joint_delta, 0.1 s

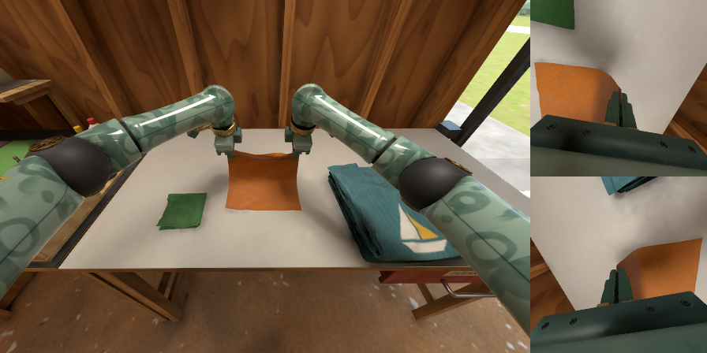R joints 88 11 -65 58 88 -106 -16, 689 -102 938, 33 1 -95, -95 0 -33, 3. L joints 96 15 -83 59 98 -94 -17, 690 113 934, 32 0 -95, 95 1 32, 2. Torso joints 267. Base. Head 0 43. Camera 179 0 1307, 73 0 -68, 0 -100 0

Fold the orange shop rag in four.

R475525490561467523523497 L483522490552455533524499 B500500500
